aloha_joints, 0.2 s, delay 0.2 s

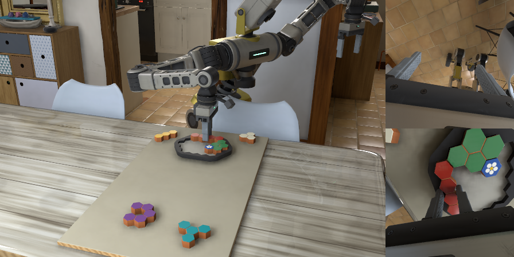R joints 122 103 -114 126 -91 100 -10, 280 -419 48, 0 0 -100, 56 -83 0, 26. L joints -15 132 39 108 134 -92 39, 352 265 249, 0 0 -100, 0 -100 0, 110. Torso joints 235. Base. Camera 1271 -1246 645, -72 56 -40, 61 79 -1
[-0.266, 2.302, 0.678, 1.892, 2.331, -1.600, 0.686, 1.00, 2.131, 1.796, -1.986, 2.196, -1.592, 1.750, -0.167, 0.24, 0.235, 0.000, 0.000, 0.000]

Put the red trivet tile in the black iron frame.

[-0.266, 2.302, 0.678, 1.892, 2.330, -1.600, 0.686, 1.00, 2.130, 1.795, -1.986, 2.195, -1.592, 1.749, -0.167, 0.37, 0.235, 0.000, 0.000, 0.000]
